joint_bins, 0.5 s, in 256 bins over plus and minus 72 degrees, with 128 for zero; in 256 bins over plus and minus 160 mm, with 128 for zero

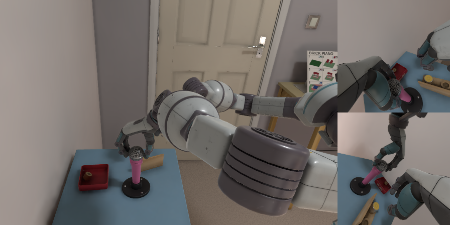R joints 72 55 -33 119 53 -62 8, 757 -230 168, 38 0 -92, 75 58 31, 31, tips 21 33 153, 33 84 154, 9 84 154. L joints 140 21 -112 98 70 -61 78, 795 -77 176, 0 0 -100, -99 14 0, 52, tips 20 -21 153, 30 -94 155, 6 -93 154. Torso joints 410. Camera 648 693 781, 5 -87 -48, -99 -9 6

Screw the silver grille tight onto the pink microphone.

128 128 128 128 128 128 128 66 128 128 128 128 128 128 128 128 128 127 107 126 107 147 79 199 128 129 130 128 128 125 128 128 125 128 129
